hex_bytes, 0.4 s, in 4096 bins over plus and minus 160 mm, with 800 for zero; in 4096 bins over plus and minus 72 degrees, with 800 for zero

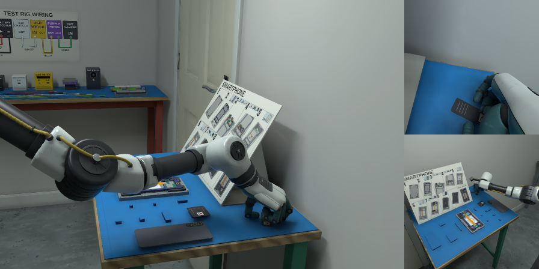R 179 485 904, 3 98 21, 99 0 -12, 21, tips 17 22 106, 17 72 108, 6 44 74, -10 41 66, -21 39 60. Base. Camera 480, 1 28 96, 100 -4 0

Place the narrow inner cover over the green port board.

7F67FC818800800800DB98038468028027A77FF800800800800800800800800800800800800
